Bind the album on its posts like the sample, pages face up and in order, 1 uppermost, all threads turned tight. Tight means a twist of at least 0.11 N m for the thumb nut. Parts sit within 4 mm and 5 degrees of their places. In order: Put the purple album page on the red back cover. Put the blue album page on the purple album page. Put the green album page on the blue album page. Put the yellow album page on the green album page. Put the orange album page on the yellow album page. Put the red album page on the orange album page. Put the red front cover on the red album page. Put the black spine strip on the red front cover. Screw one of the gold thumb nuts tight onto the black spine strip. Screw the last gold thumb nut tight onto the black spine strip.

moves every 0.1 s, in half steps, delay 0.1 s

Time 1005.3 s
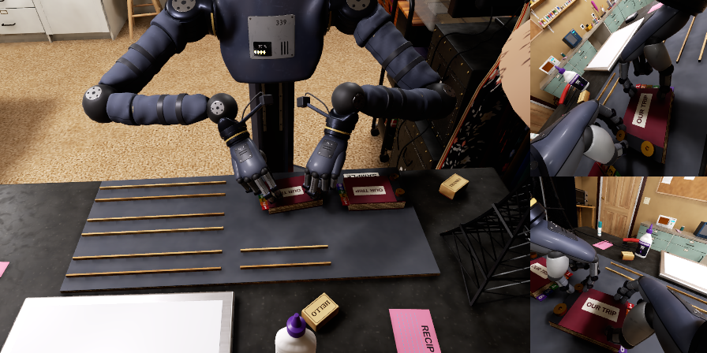C542 R499668426544590498514491401047t516516624i523578625m506578625r490540566l478540559e396633469 L525668424501600500555500583011t514468623i524441625m506441624r490460564l479461558e608645477

L499502498501554502500t506462480i496521490m499517491r500500497
L499500498501566502500t505463481m499516492r500500497l501500498
L496500501501570502500i493523490m499510496r500500497l500500498
Rt493500501 L494500500500572500500t505468484i491516494m500510495r500500497l500500498
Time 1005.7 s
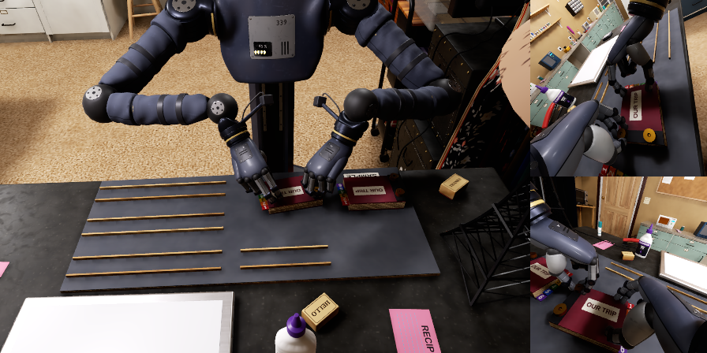C542 R500668426543590498514491401048t515515624i523578625m506578625r490540566l478540559e396633469 L526669424501600500580499560003t515463622i530443624m505447621r490460561l479461556e610642478

L494500500500570500500t503473487i492515494m501507496l500500498
L494500500501556502500t500478489i496517493m501504497r500499498l500499498
L493502501501538502500t496482492i496515494m500500499r500499498l500499498
L494500502500522500500t493486494i497513495m501496501
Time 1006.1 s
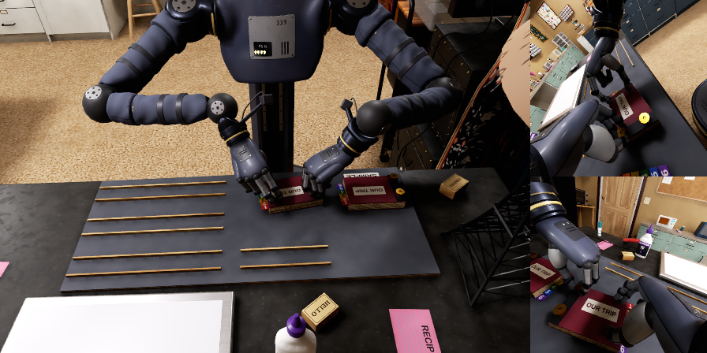C542 R500668426543590498514491401048t515515625i523578625m506578625r490540566l478540559e396633469 L526669423500600500599500517003t521463622i525437626m505451621r490460558l479460553e608640474

L494500502t492487495i497513496m501495502r499499499l500499499
Lt492484493i496518494m501497501l500499499
Rt494500499 Lt493481491i496519493m501499500r500498499
Lt495483493i497516494
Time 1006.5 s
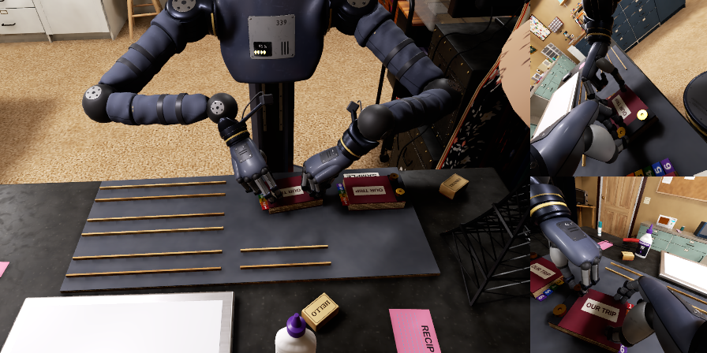C542 R499668426543590498514491401047t515516625i523578625m506578625r490540566l478540559e396633469 L526669423500600500600500508004t520463622i525437626m505451621r490459557l478459551e607640473

Lt497493498i499507498m500499500r500499500
Lt500501500i499499500r500501501
Lt500502500i499497500m500498500
Lt500502499i499496500m500496500r500501500
